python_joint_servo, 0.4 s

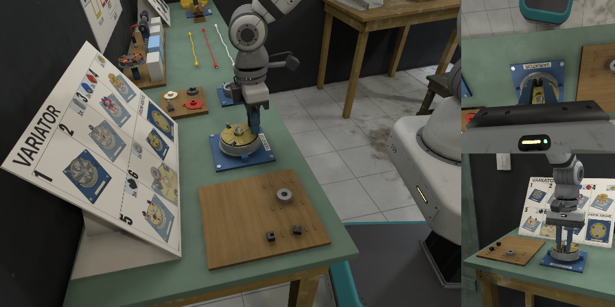R joints 2 21 112 0 47 -15, 534 -17 57, -1 0 -100, -22 98 1, 20. Torso joints 435. Camera 531 534 451, 9 -75 -66, -100 -4 -9
arm.servo_j([0.037, 0.373, 1.953, 0.004, 0.827, -0.259])
arm.gripper.move(0.020)
torso.move(0.435)

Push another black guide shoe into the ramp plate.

arm.servo_j([-0.010, 0.336, 1.938, 0.004, 0.880, -0.212])
arm.gripper.move(0.024)
